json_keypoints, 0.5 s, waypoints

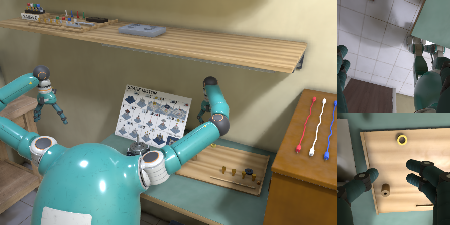R 596 -388 997, -1 -3 -100, -17 -98 3, 40, tips 0 -31 145, 12 26 147, -12 26 146. L 320 341 1094, 0 0 -100, 0 -100 0, 126, tips 0 75 145, 12 -74 147, -12 -74 147. Camera -834 -500 1815, 86 20 -46, 22 -98 0
{"right": {"points": [597.2, -385.0, 1117.0, 600.9, -358.3, 996.2, 590.4, -417.7, 997.9], "thumb": [0.0, -31.4, 145.4], "index": [11.5, 25.8, 146.8], "middle": [-11.5, 26.4, 146.4]}, "left": {"points": [319.6, 341.4, 1214.5, 319.7, 268.4, 1094.4, 319.6, 414.5, 1094.5], "thumb": [0.0, 75.1, 145.4], "index": [11.5, -74.0, 146.6], "middle": [-11.5, -74.0, 146.6]}}

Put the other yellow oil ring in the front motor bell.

{"right": {"points": [617.7, -413.5, 1028.8, 621.5, -389.5, 907.8, 612.1, -445.8, 909.9], "thumb": [0.0, -27.9, 145.4], "index": [11.5, 27.2, 146.9], "middle": [-11.5, 26.8, 146.3]}, "left": {"points": [319.7, 341.6, 1214.7, 319.7, 268.5, 1094.7, 319.8, 414.6, 1094.7]}}
